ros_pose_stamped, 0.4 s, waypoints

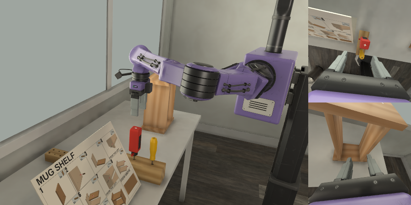R 493 -235 1002, 80 -3 -60, 26 -88 39, 44. L 459 349 1082, 0 0 -100, 19 -98 0, 72. Base. Camera -45 1151 1458, 45 -83 -34, -86 -50 7
right_pose: {position: {x: 0.4927, y: -0.2354, z: 1.0017}, orientation: {x: 0.870, y: 0.210, z: 0.430, w: 0.119}}
right_gripper: {position: 0.0439}
left_pose: {position: {x: 0.4591, y: 0.3492, z: 1.0823}, orientation: {x: 0.996, y: 0.094, z: 0.000, w: 0.001}}
left_gripper: {position: 0.0720}
base: {forward: 0.0000, left: 0.0000, turn_left: 0.000}

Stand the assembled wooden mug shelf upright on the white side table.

right_pose: {position: {x: 0.5139, y: -0.2782, z: 0.9501}, orientation: {x: 0.781, y: 0.123, z: 0.612, w: 0.000}}
left_pose: {position: {x: 0.4592, y: 0.3491, z: 1.0823}, orientation: {x: 0.996, y: 0.094, z: 0.000, w: 0.001}}
